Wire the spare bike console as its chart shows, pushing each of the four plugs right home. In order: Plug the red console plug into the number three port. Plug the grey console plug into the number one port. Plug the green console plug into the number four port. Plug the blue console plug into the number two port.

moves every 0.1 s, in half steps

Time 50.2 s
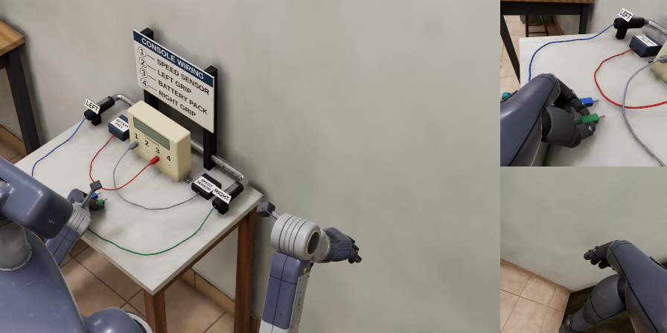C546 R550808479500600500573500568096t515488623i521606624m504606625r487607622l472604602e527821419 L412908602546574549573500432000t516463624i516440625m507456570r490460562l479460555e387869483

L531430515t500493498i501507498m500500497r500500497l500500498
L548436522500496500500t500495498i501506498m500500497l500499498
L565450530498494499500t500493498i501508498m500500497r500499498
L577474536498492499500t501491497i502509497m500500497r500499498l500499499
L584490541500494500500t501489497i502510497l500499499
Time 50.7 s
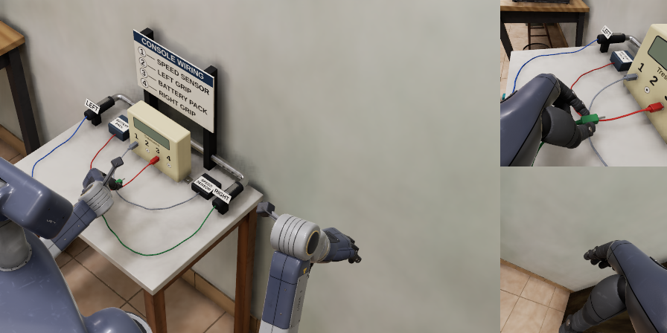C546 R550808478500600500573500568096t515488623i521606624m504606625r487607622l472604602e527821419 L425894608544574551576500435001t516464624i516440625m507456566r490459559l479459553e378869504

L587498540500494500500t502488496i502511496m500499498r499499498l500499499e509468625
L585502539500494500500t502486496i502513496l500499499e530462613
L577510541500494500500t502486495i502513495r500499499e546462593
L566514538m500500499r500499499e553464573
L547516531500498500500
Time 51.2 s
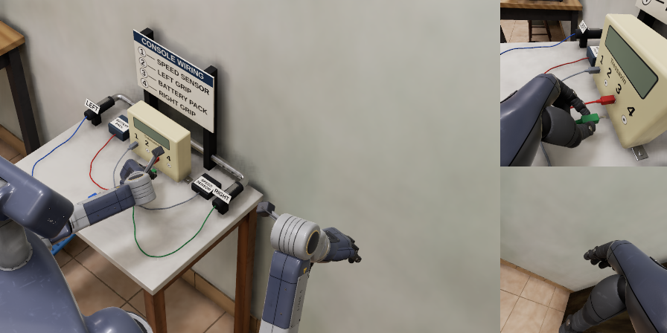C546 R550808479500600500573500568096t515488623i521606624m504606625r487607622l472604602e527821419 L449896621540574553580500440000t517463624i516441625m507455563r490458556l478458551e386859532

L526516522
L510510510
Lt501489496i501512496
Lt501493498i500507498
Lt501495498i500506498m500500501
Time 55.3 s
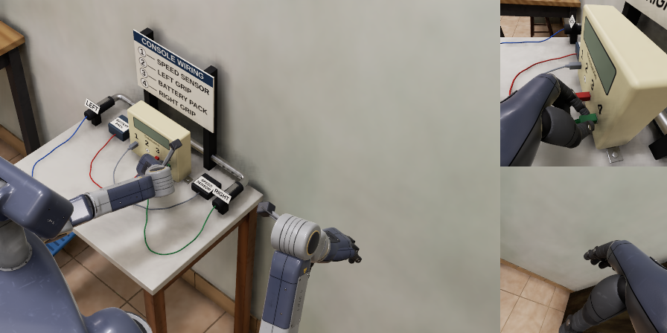C546 R550808479500600500573500568096t515488623i521606624m504606625r487607622l472604602e527821419 L457899628538575554582500442000t516462624i516440625m507455563r490457556l478458551e397853539

hold
L502498501501500498500
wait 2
Lt508476490i505525489
L500498500t503492497i501509497
Lt500501500i500499500
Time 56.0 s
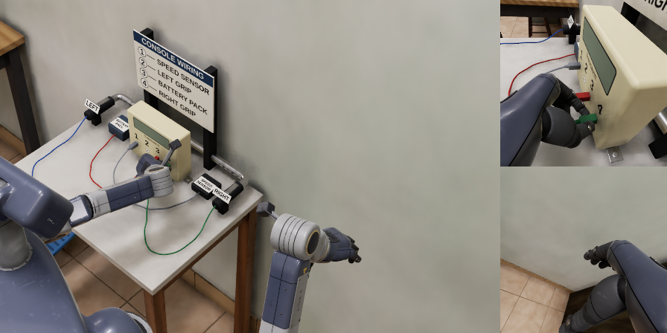C546 R550808479500600500573500568096t515488623i521606624m504606625r487607622l472604602e527821419 L457898628539575554581500442000t516462624i516440625m507455563r490457556l478458551e396853539

Lt500502500i500498500
Lt501503500i500497500
Lt501503500i500497500
hold
Lt500504500i500499500m500500502r500501502l500501501
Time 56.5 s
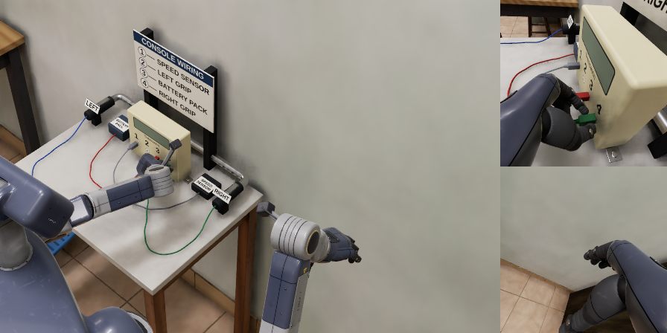C546 R550808479500600500573500568096t515488623i521606624m504606625r487607622l472604602e527821419 L457898629539575554581499442007t516467624i515435625m507455563r490457556l478458551e397853539

L495496496t500507500i500498500m500502506r500502505l501503503
L487484488t499506500i500498500m500501504r500501504l500501504
L472470475m500502505r500503504l501501503
L445468463503504500500m499502504r500502504l501501505e441532465
L423474457505508496500m499502504l501501504e425542441
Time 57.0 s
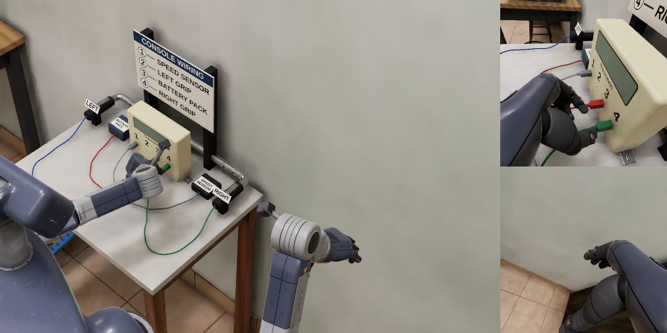C546 R550808479500600500573500568096t515488623i521606624m504606625r487607622l472604602e527821419 L449893623540574554580500440013t515473624i516433625m506458571r490460563l479461557e389857534

L408486456506508495500m500500502r500500502l500500504
L404496458506510495500m500499502r500500502
L403502460506510495500
L403504460507510493500r500499501
L403506460507510493500m500499502
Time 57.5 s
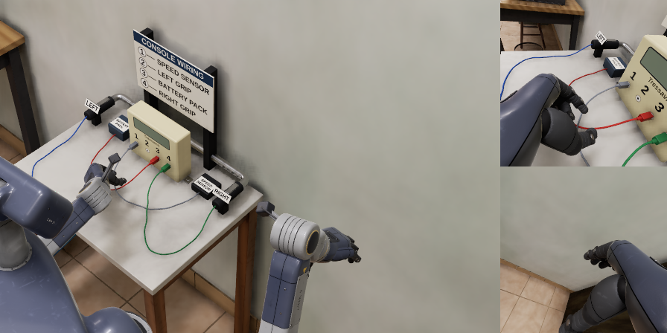C546 R550808479500600500573500568096t515488623i521606624m504606625r487607622l472604602e527821419 L423892611550568553574499433013t515473624i516433625m506457573r490460566l479461560e377869503

L405510461508508496500
L411526466508508496500
L421540470508508496500
L439544475
L460540484503502500500
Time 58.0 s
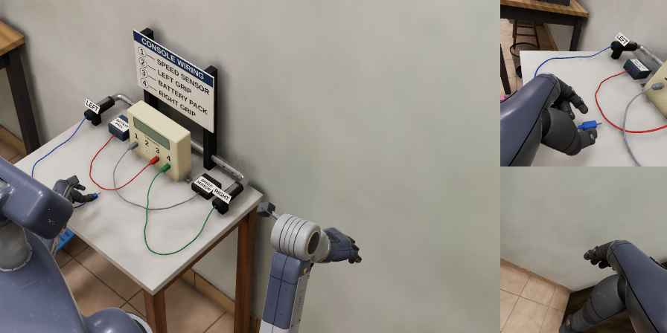C546 R550808479500600500573500568096t515488623i521606624m504606625r487607622l472604602e527821419 L403901604555563554570500429013t515473624i516433625m506457574r490460566l479461560e392868479

L481524492
hold
L498500499
hold
L499500502499502502500
L505504511494502505500
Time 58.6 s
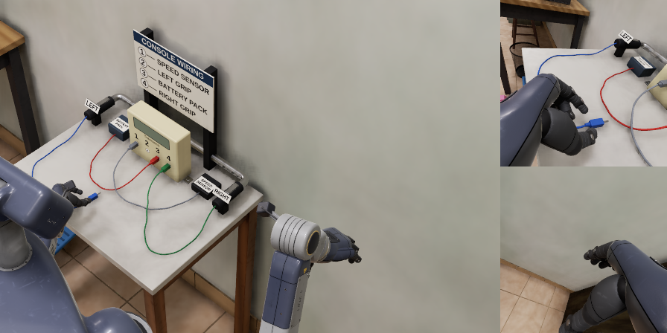C546 R550808479500600500573500568096t515488623i521606624m504606625r487607622l472604602e527821419 L402903603555563554570500428013t515473624i516433625m506457574r490460566l479461560e392868478

L510510520490502510500
L512516524486502512500
L513522527485502514500
L509524519490502510500
L503524510t500499501i500502500
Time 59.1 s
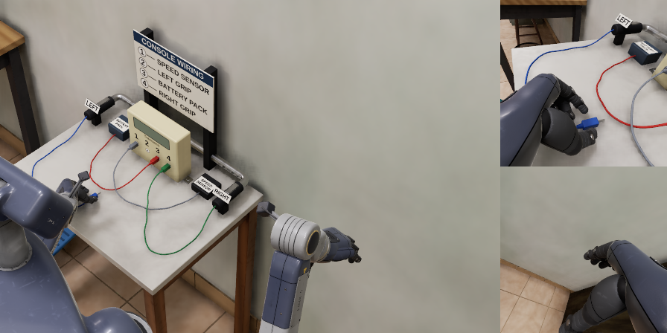C546 R550808479500600500573500568096t515488623i521606624m504606625r487607622l472604602e527821419 L405907609549574546568500427013t515473624i516433625m506457574r490460566l479461560e384870488

L502520501t500497500i500504499m500500499l500500499
L498514499t500499500i500501500m499500500l501500500
Li499500500m499500500
L498506499t498500500m500500501
Lt499497499i500502499m501500500
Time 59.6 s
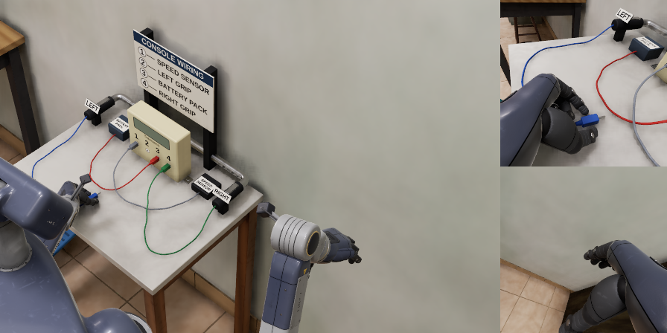C546 R550808478500600500573500568096t515488623i521606624m504606625r487607622l472604602e527821419 L406911609549574546568500427011t516472624i516436625m506457574r490460566l479461560e383870489

Lt499491498i501508498m501500497r500500498l500500498
Lt500486496i502513496r500500497
L498502499m500500497l500500497
L502484501m500500497r500500497
L507462507m500500497r500500497l501500498
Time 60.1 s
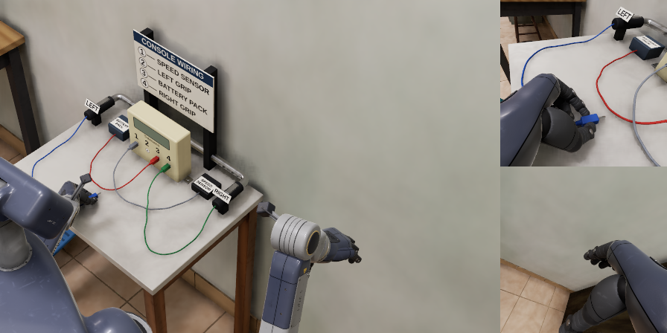C546 R550808479500600500573500568096t515488623i521606624m504606625r487607622l472604602e527821419 L406910610549575545568500427001t517465623i517442623m507457570r490460562l479461557e383870490

L520438517500496500500t499496499i500503499m500500497l501499498
L532426528500492500500t499500500i499500500m500500497r500500497l500499498
L548436542500490500500m500500497l500500498e456490589
L563458556500488500500t500498500i500503500m500500497r499499498l500500498
L569482565500486500500t501496499i501504499m500499498r499499498l500499498
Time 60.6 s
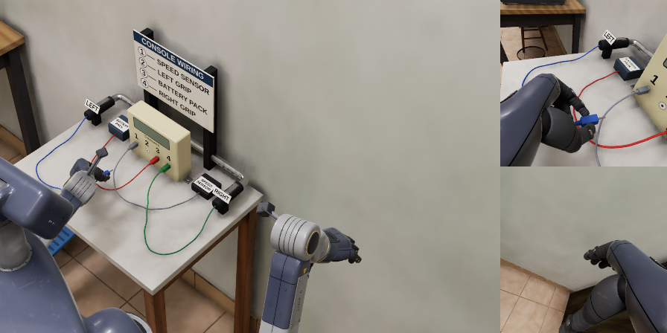C546 R550808478500600500573500568096t515488623i521606624m504606625r487607622l472604602e527821419 L416895619545575549573500432003t516466623i516441624m507456566r490459559l479460553e375868508

L577496568500488500500t501494499i501506499m500499498
L572508564500488500500t501493498i501507498r500499498l500499499
L564514558501488498500t501492497i501508497m500499499l500499499e543456595
L547516544r500499499
L528516530500498500500t501490497i501510496r500499499
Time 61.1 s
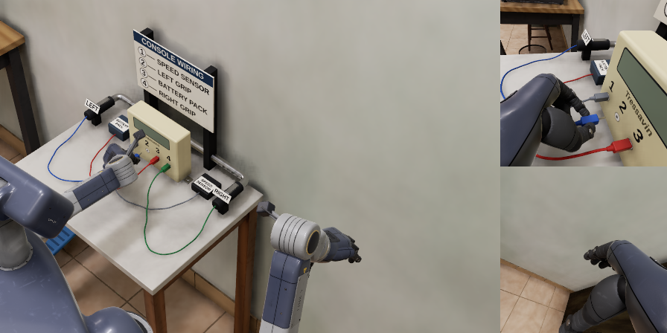C546 R550808479500600500573500568096t515488623i521606624m504606625r487607622l472604602e527821419 L435897636540574554580500440002t516465623i516442624m507455563r490458556l478458551e383858534

L511510513i501510497
L502502501t501492498i501508498m500500499
Lt501493499i501506499
Lt500498500i500502499
Lt501498500m499501501r500500501
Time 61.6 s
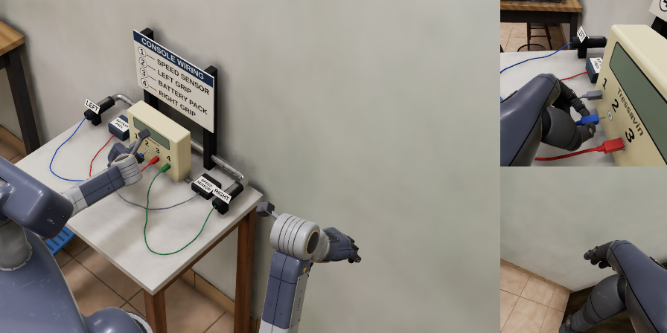C546 R550808479500600500573500568096t515488623i521606624m504606625r487607622l472604602e527821419 L436899638540575553580500440003t516465624i516441625m507455562r490457556l478458551e385856536

Lm499501502l501501501
L500498500t501496499i501505499
L502496504497498500500r500500501
L503496507496498502500m500500501
L505496506i500504499
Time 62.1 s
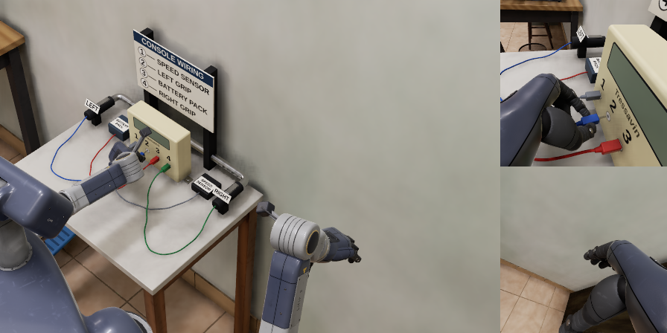C546 R550808479500600500573500568096t515488623i521606624m504606625r487607622l472604602e528821419 L437899639539575553581500441002t517466624i516441625m506456564r490458557l479459552e386855538

L504498505
L502498504
L502498501
hold
L500498500
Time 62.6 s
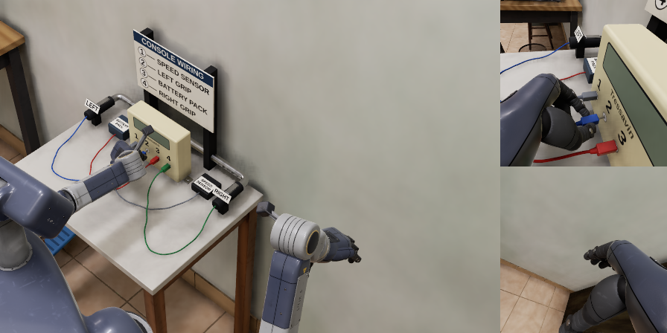C546 R550808479500600500573500568096t515488623i521606624m504606625r487607622l472604602e528821419 L438899640539576552581500441002t517466624i516441625m506456565r490458558l479459552e387854539

hold
hold
L498498499t501492498i501509498
L497498500t501486496i502513495
L500498503i502514495m500499499r499500499
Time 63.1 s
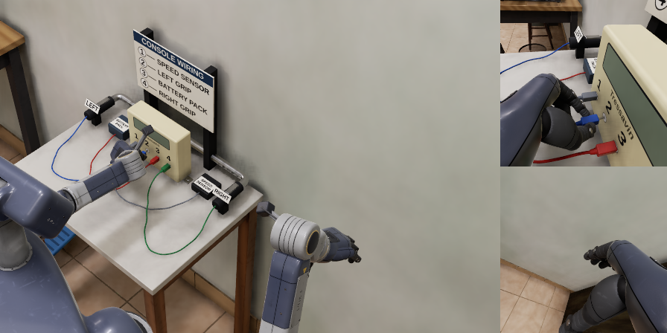C546 R550808479500600500573500568096t515488623i521606624m504606625r487607622l472604602e527821419 L438899640539576552581500441001t516465624i516442625m506456565r490458558l479459552e387854539

L504498505t502486495r499499499l500499499
L506498505500498500500t503484494i503515494
L506498505500496500500t504481493i504519492m500500499r500499499
L506500505500496500500t504478491i504522490
L506500505500496500500t504475489i503526487
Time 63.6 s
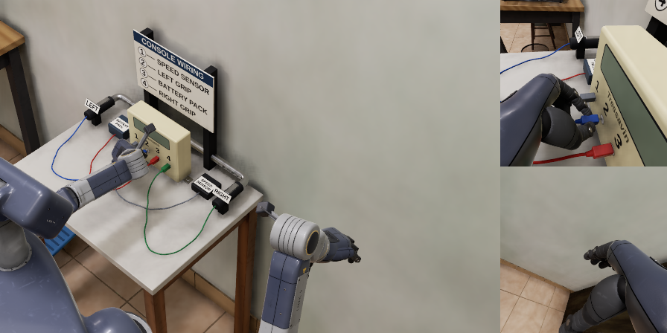C546 R550808479500600500573500568096t515488623i521606624m504606625r487607622l472604602e527821419 L438899642537576553582500443000t516464623i520442625m506455563r490457556l478458551e390852541

L509498504501496498500t505472488i502529485
L509498504503496500500t506470486i504531483
L509498504502496501500t507469485
L511498505500496500500t508469485
L510498507
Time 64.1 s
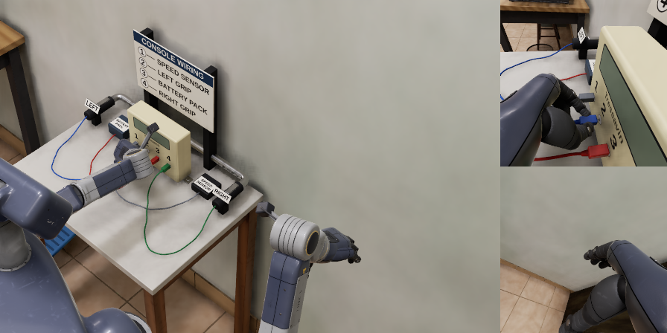C546 R549808478500600500573500568096t515488623i521606624m504606625r487607622l472604602e527821419 L439899642534576555585500447000t514463623i516442625m506455563r490457556l478458551e393851542

L511498508501498498500
L514498508501498498500
L514500508
L516500509
L514500508t510470485
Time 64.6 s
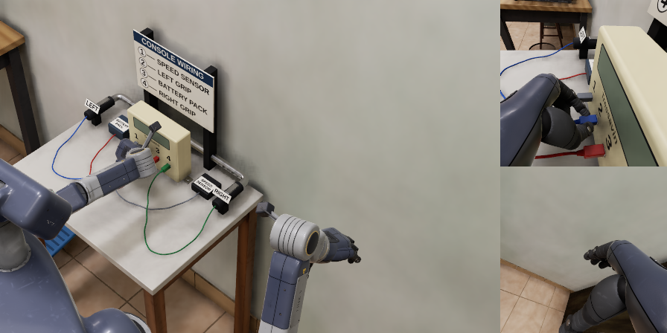C546 R549808478500600500573500568096t515488623i521606624m504606625r487607622l472604602e527821419 L440899643533576556586500449000t514463623i516442625m506455563r490457556l478458551e395850544

L513498507
L514500508
L513500509
L510500510501504498500t505470486
L504500505501510498500
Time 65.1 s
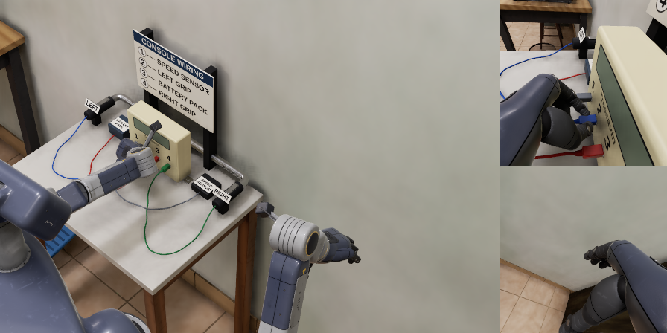C546 R549808478500600500573500568096t515488623i521606624m504606625r487607622l472604602e527821419 L440898643533576556586500449000t514462623i516442625m506455563r490457556l478458551e395849544

L497500500501516498500
L498500499500514500500
hold
hold
L503500500
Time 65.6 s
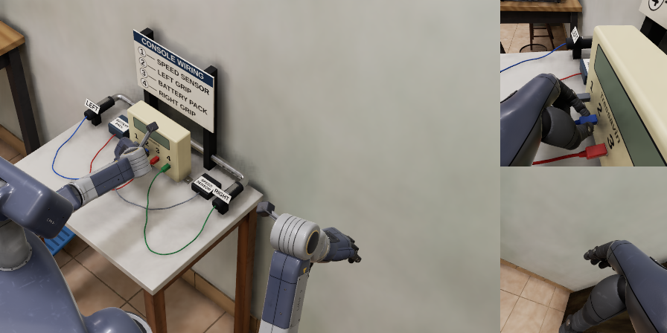C546 R550808479500600500573500568096t515488623i521606624m504606625r487607622l472604602e528821419 L440898643537576553582500442000t514463623i516442625m506455563r490457556l478458551e391851542

Lt504476490i504524489
Lt501492497i501508497
Lt500501500i500499500
Lt500502500i499498500
Lt500503500i500497500
hold
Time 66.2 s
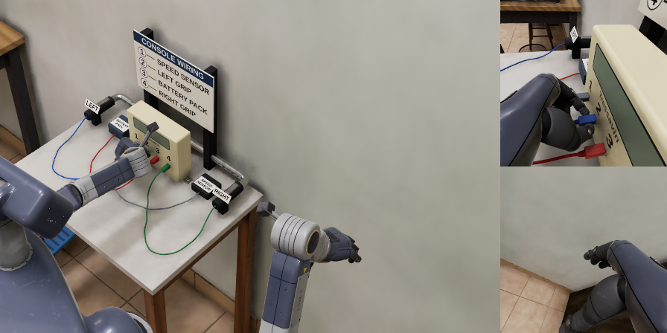C546 R550808479500600500573500568096t515488623i521606624m504606625r487607622l472604602e528821419 L440899643538576553581500442004t514466623i516439625m506455563r490457556l478458551e391851542

L497496498t500505500i500496500m500500501
L488482486t500513500i499488500m500499504r500500503l500500503
L474464474501500498500t501513501m500500505r500502506l501502505
L460448464504502498500m500502508r500504505l500501503
L448436460506504495500m500502507r500502505l501502504e445532453
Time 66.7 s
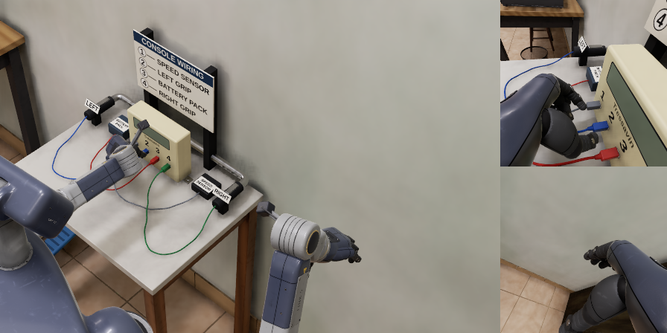C546 R550808479500600500573500568096t515488623i521606624m504606625r487607622l472604602e527821419 L434890637539575554581500441024t514480624i515426625m506456570r490460562l478460555e385856537

L438432460510506493500r500501504e444532445
L433434464511508491500m500500502r500499503l501501503
L431436465511508491500r500500502l500500502
L432440468510506493500
L444450475509504494500m500500501l500500501
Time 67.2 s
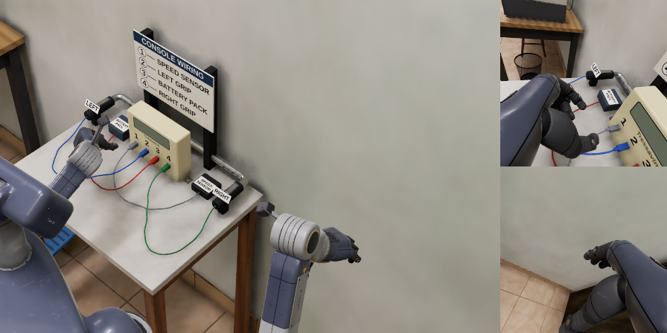C546 R550808479500600500573500568096t515488623i521606624m504606625r487607622l472604602e527821419 L417872628548566558577500436025t514481624i515426625m506457574r490460566l479461559e373864520

L460464481506504495500
L478482489
L492494497503502500500
hold
L500500500500500500500
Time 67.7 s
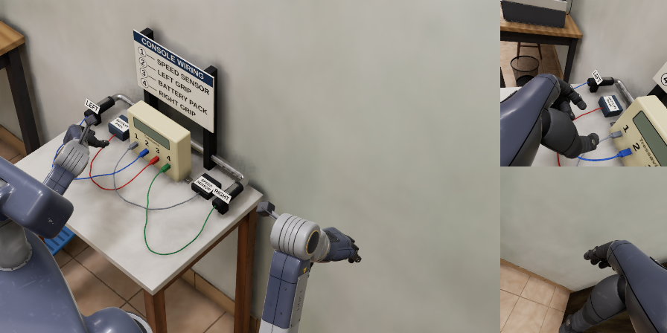C546 R550808479500600500573500568096t515488623i521606624m504606625r487607622l472604602e527821419 L413869627550564558576501434025t514481624i515426625m506457574r490460566l479461560e373866514

hold
hold
hold
hold
hold
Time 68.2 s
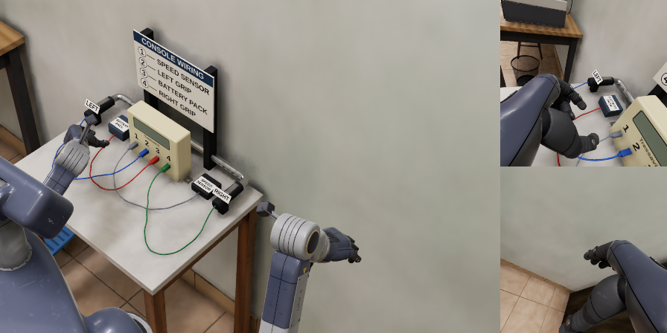C546 R550808479500600500573500568096t515488623i521606624m504606625r487607622l472604602e527821419 L413869627550564558576500435025t514481624i515426625m506457574r490460566l479461560e373866515

hold
hold
hold
hold
hold
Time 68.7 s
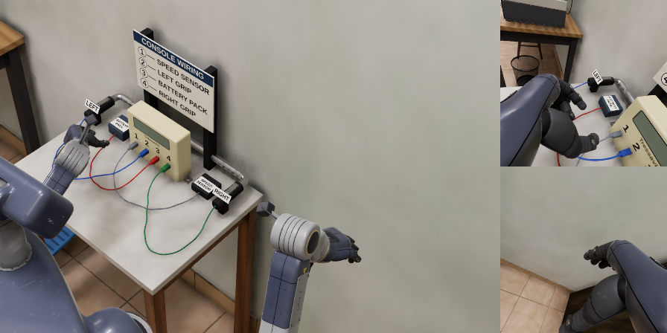C546 R550808479500600500573500568096t515488623i521606624m504606625r487607622l472604602e527821419 L413869627550564558576500435025t514481624i515426625m506457574r490460566l479461560e373866515

done
